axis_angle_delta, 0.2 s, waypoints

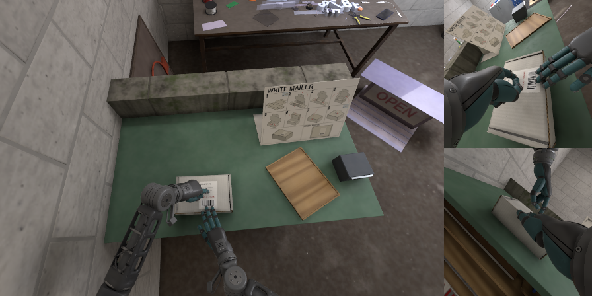R 222 30 889, 31 9 -95, 90 29 32, 29, tips 55 104 75, 27 143 97, 4 153 102, -18 144 99. L 359 101 956, -5 10 -99, -46 88 11, 0, tips 33 -78 95, 28 -109 122, 5 -40 64, -10 -38 59. Base. Head -5 66. Camera 220 -5 1742, 41 -4 -91, -9 -100 0

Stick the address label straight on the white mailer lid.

right position: -0.3 0.0 -0.3; rotation: -0.20 0.97 0.14 0.9; gripper: 2.6; thumb: 0.0 0.0 0.0; index: 0.0 0.0 0.0; middle: 0.1 -0.7 0.7; ring: 0.0 -0.1 0.0
left position: -0.1 0.0 -0.6; rotation: -0.04 0.98 0.20 0.1; thumb: 0.0 -0.1 -0.1; index: 0.0 0.0 0.0; middle: 0.0 0.0 0.0; ring: 0.0 0.0 0.0
base: 0.0 0.0 0.0
